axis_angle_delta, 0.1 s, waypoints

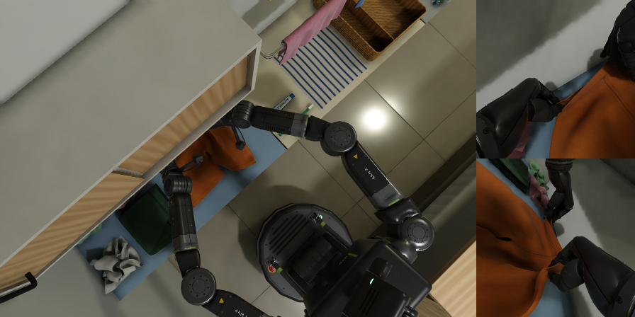R 760 -46 46, 38 4 -93, 50 83 24, 0, tips 13 30 122, 21 41 122, 4 45 124, -12 55 124, -28 88 110. L 783 113 43, 27 -13 -95, -96 4 -27, 0, tips 22 -46 123, 21 -56 127, 5 -39 121, -12 -47 122, -28 -49 110. Base. Camera 476 50 1179, 8 -9 -99, -71 -70 0

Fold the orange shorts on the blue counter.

right position: 0.3 -0.8 0.2; rotation: 0.05 -0.24 -0.97 1.3; thumb: 0.5 1.6 -0.5; index: -0.2 -0.9 -0.5; middle: 0.1 -0.5 -0.4; ring: 0.0 -0.9 -0.4; little: 0.0 0.1 0.0
left position: 0.0 0.9 -0.1; rotation: 0.89 -0.02 0.46 0.7; gripper: 0.1; thumb: -0.2 -2.7 -1.5; index: -0.2 2.4 -1.0; middle: 0.0 0.2 -0.1; little: 0.0 0.0 0.0
base: 0.0 0.0 0.0
